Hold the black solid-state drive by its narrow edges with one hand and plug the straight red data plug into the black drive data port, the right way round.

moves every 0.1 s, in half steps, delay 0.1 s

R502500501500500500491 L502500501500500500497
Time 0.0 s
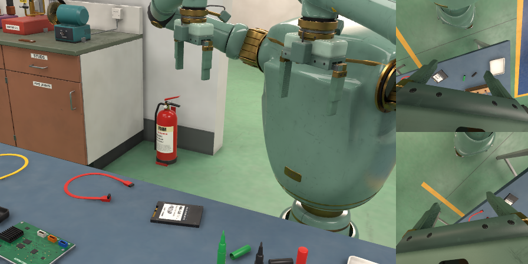C523 R499563503500600501558501418110e475531567 L556557436499600500558501418110e594522377

R499500497500510500500 L498502499501492498500
R496502494500524500486 L492504498501480498496
R492504490500540500500 L484508497503464497500
R489506486500554500493 L478512496504452495500
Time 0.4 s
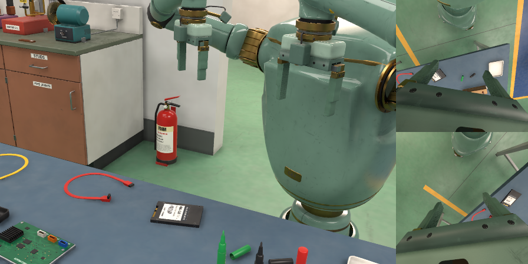C523 R499563502500600501548501412094e475531566 L555558436500600501565501424105e593523377

R487506485499564502500 L473516496505446494500
R486508483499566502493 L471518496506444496496
R484508482500566500500 L469518495506444496500
R484508482500566500493 L468520494508444497500
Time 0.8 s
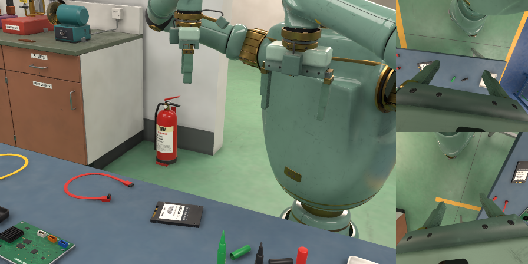C523 R495565498500600501497501400080e473534563 L548562434503600507592500460101e590528377

R484508482499566502500 L467522496507442499500
R485510480499566502493 L465524495507442499497
R483510479500566500500 L463526494506444501500
R481510478502566501493e492518474 L461528493508444502500
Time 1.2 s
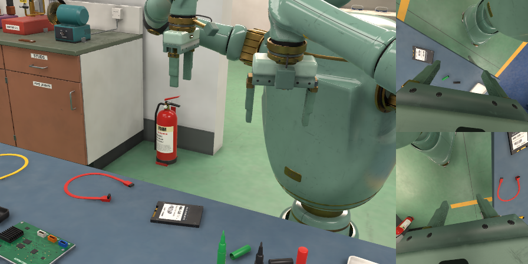C523 R492567494499600501451501413066e472536559 L540567433500599513600500502098e588534375

R481510478502566501500 L459530492507444503500
R483512479499564502492 L459532492507444503496
R481512478499564502500 L459534492507444503500
R481512478502566501493 L458536491507442503500
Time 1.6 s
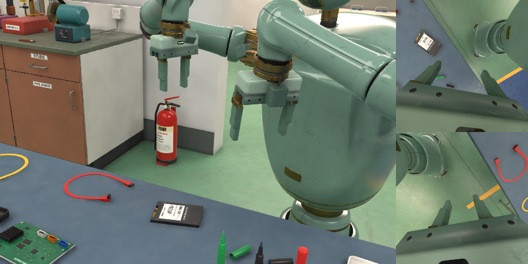C523 R488570489500600502416501446051e471540554 L531574431492598518591500542094e586542375

R481512478502566501500 L456540491506444505500e492548498
R480514476502566501493e498504481 L454544490506444507496
R479514475500566500500e499502484 L454546490506444507500
R480514476500564500493e498510481 L454548490505444509500
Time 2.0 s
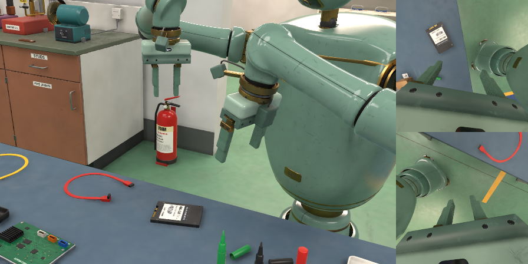C523 R484572485501600504401501486037e470541550 L522582429482597517569500572090e585549375

R480516476501564503500e498512481 L451556491505444509500
R479518475502566501500e498510479 L450564490503442508500
R480518476500564500500 L451568491500446509500
R482518476500560500500 L454574494500454509500
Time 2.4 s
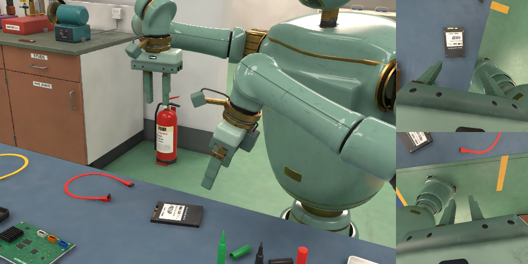C523 R479577479502600504408501539030e470544545 L511597426470595509529500596090e582562377

R484514482500548500500e500508487 L464562497501466507500
R491508487500532500500e500498496 L480542500500482504500
R496504494499516502500 L493522501499492502500
R499500497499506502500 L497510501
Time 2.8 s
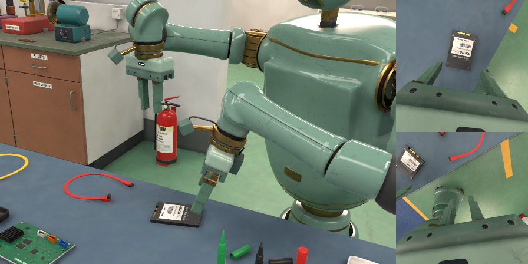C523 R477579476503600503421501561030e469545543 L505606426467594505513500599090e580568379

R498498499500502500500
hold
hold
hold
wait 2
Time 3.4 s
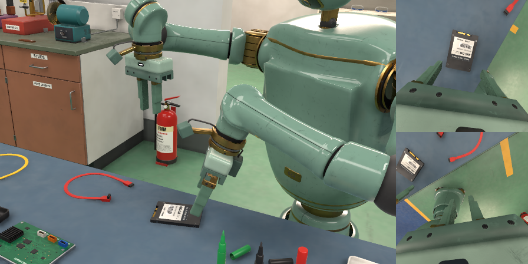C523 R476579475503600503422500562030e469545543 L505607426466594504513500599090e580569379

R504498502
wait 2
L502500501
L497510497
L494522495
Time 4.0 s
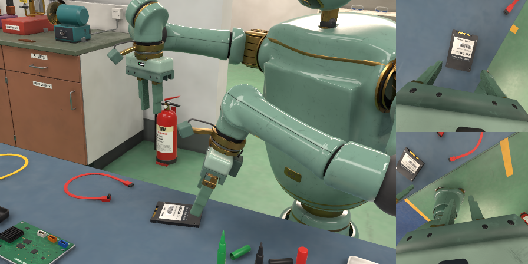C523 R477579476503600503422500562030e469545543 L505607425466594504513500599090e580569379

L492528494
L491530496
L492524498
L493518501
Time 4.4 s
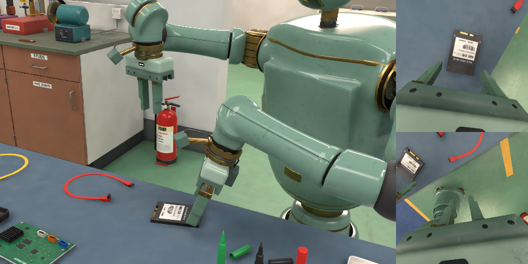C523 R477579476503600503422500562030e469545543 L503613424467594505513500599090e580572380

L496510500
hold
hold
L502500501499500502460
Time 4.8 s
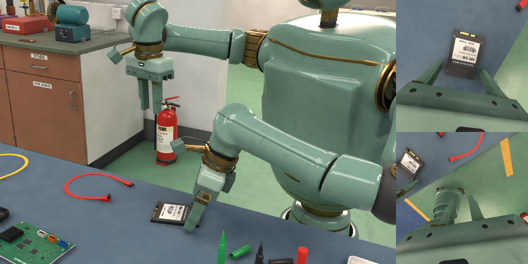C523 R477579476503600503422500562030e469545543 L502616424467594504513500599090e579573381

L502500501500500500460
L500498500500500500460
L500498500500498500490
L500500500500498500490
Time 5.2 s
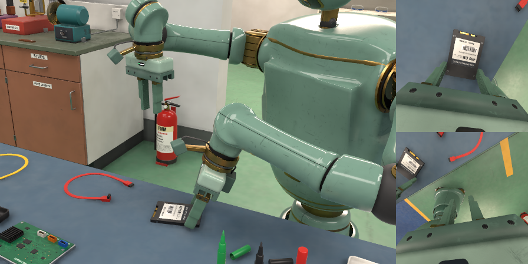C523 R477579476503600503422501562030e469545543 L502616424466594504513500599069e579573381

L502498501500500500490
hold
hold
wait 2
R497502497500514500500 L499494502500502500500
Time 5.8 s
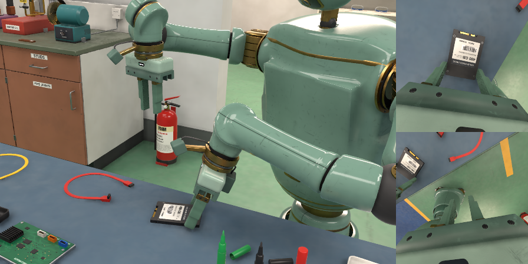C523 R477579475503600503422501562030e469545543 L502616424466594504512500599069e580573381

R493506490500532500500 L496488505500508500500
R490512484500548500500 L483484512500524500500
R487516481501556498500e500512485 L470484521500542500500
R484520477501562498500 L461492526500552500500
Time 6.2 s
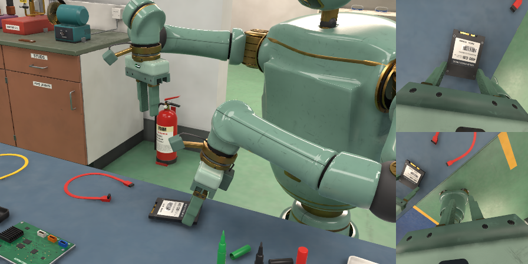C523 R475581473504600502440500580030e469547540 L500613426467594508525500597069e576571382

R483522475500564500500 L461500526500554500500
R481526474500564500500 L466510522500544500500
R479528473501564498500e501516478 L474516519500534500500
R479532470501562498500 L486514511501518503500
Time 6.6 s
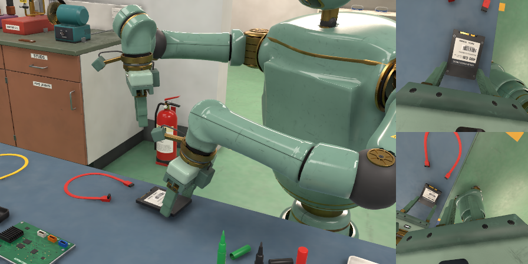C523 R471585468506600501478500597030e470551537 L493614431473594518554500584069e571569386

R479536468500562500500 L496508505501508503500
R479542468500562500500
R479550470500562500500e506532478 L502504501499500497500
R479558470500562500500
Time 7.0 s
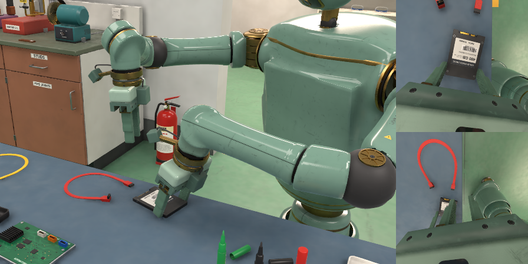C523 R467593462507600499523500597030e470556532 L490616432473594521562500579069e569570387

R484562473498556499500
R491552482497538501500e504528495
R497536492499520502500
R499518497
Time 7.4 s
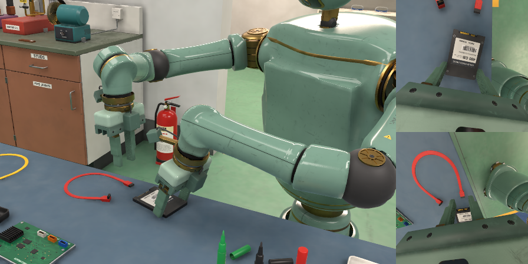C523 R463605456506600496558500581030e472564529 L490616432473594521562500579069e569570387

R500508500500502500500
R500502500
hold
hold
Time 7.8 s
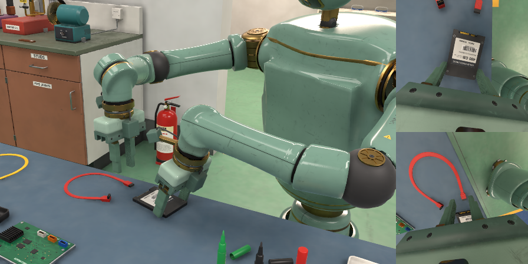C523 R463608456506600496561500579030e472565528 L490616432473594521562500579069e569570387

hold
R500510504500498500500
R499522506
R499530506500496500500
R498530504
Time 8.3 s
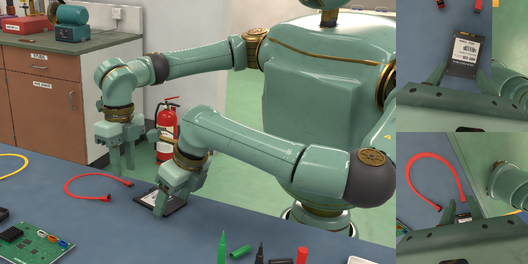C523 R463611456506600496561500580030e472566529 L490616432473594521562500579069e569570387

R501526503
R500518500
R500510500
R502506501
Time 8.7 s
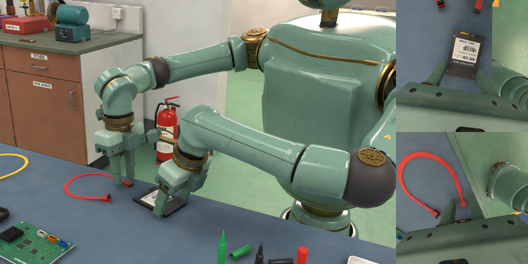C523 R463617457506600496560500580030e473569530 L490616432473594521562500579069e569570387

hold
hold
R500498500
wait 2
R500502500
R500504500
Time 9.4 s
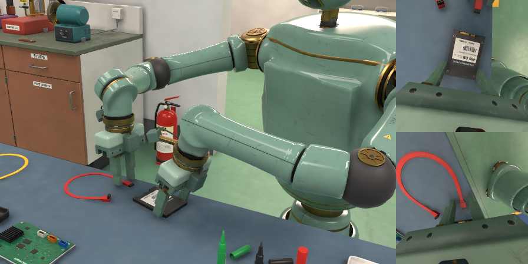C523 R463617457506600496560500580030e473570530 L490616432473594521562500579069e569570387

hold
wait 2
R502502501
hold
R499502502
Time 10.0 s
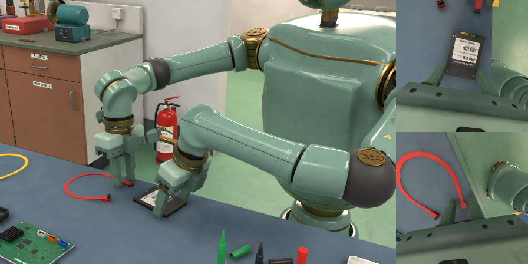C523 R463618457506600496560500580030e473570530 L490616432473594521562500579069e569570387

hold
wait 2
R503500497
R504498495500500500470
R504498495
